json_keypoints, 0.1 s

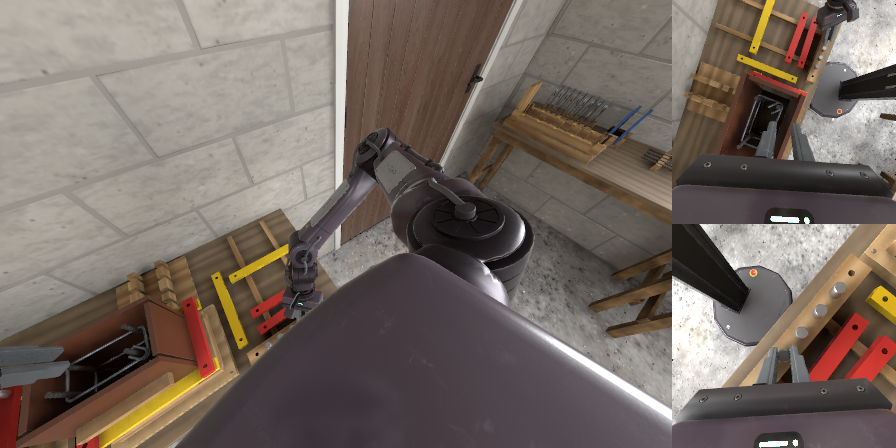R 296 -132 61, -18 33 -93, 87 49 0, 16. L 460 192 408, 0 -26 -97, -100 -1 0, 21. Base. Camera 103 -57 809, 38 -46 -80, -77 -64 0
{"right": {"points": [318.1, -171.3, 172.3, 280.5, -140.7, 61.0, 312.3, -122.9, 61.1]}, "left": {"points": [459.9, 222.4, 523.5, 439.6, 191.4, 407.5, 480.5, 191.7, 407.5]}, "base": [0.0, 0.0, 0.000]}

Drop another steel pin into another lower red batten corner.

{"right": {"points": [318.2, -170.4, 182.8, 288.0, -135.7, 71.5, 305.4, -126.0, 71.6]}, "left": {"points": [459.9, 222.4, 523.4, 439.7, 191.5, 407.5, 480.6, 191.7, 407.5]}, "base": [0.1, 0.0, 0.000]}
